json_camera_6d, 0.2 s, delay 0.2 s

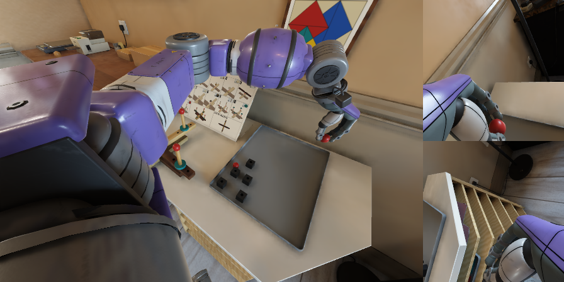R 75 430 274, -23 -56 79, 74 42 52, 4, tips 15 37 125, 21 56 125, 4 56 125, -12 57 122. L 338 -14 439, 0 72 70, -100 7 -7, 17, tips 15 -29 124, 24 -61 126, 6 -61 125, -10 -42 56. Base. Head 63 44. Camera 511, 0 -72 -70
{"right": {"position": [0.075, 0.430, 0.274], "rotation": [0.628, -0.709, -0.321, 0.744, 0.425, 0.516], "gripper": 0.004, "thumb": [0.015, 0.037, 0.125], "index": [0.021, 0.056, 0.125], "middle": [0.004, 0.056, 0.125], "ring": [-0.012, 0.057, 0.122]}, "left": {"position": [0.338, -0.014, 0.439], "rotation": [0.098, 0.694, -0.713, -0.995, 0.067, -0.072], "gripper": 0.017, "thumb": [0.015, -0.029, 0.124], "index": [0.024, -0.061, 0.126], "middle": [0.006, -0.061, 0.125], "ring": [-0.010, -0.042, 0.056]}, "base": [0.000, 0.000, 0.000], "head": [1.097, 0.769]}

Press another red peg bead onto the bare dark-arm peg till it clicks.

{"right": {"position": [0.075, 0.430, 0.274], "rotation": [0.628, -0.709, -0.321, 0.744, 0.425, 0.516], "gripper": 0.004, "thumb": [0.016, 0.038, 0.124], "index": [0.021, 0.056, 0.125], "middle": [0.004, 0.057, 0.125], "ring": [-0.012, 0.057, 0.122]}, "left": {"position": [0.337, -0.014, 0.440], "rotation": [0.100, 0.693, -0.714, -0.995, 0.068, -0.073], "gripper": 0.002, "thumb": [0.016, -0.039, 0.122], "index": [0.023, -0.055, 0.124], "middle": [0.006, -0.057, 0.124], "ring": [-0.010, -0.042, 0.056]}, "base": [-0.001, 0.003, 0.025], "head": [1.097, 0.769]}
